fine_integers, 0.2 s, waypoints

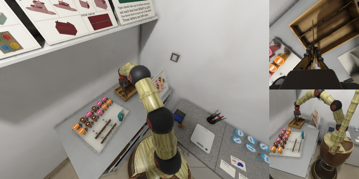R 741 67 946, 4 3 -100, -4 -100 -3, 2. Base. Camera 55 168 1748, 62 -21 -76, -32 -95 0
74101,6670,94557,-31134,706,-572,173,0,0,0

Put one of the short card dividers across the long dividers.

77652,2454,94603,-31103,-1886,-782,0,-2,2,1
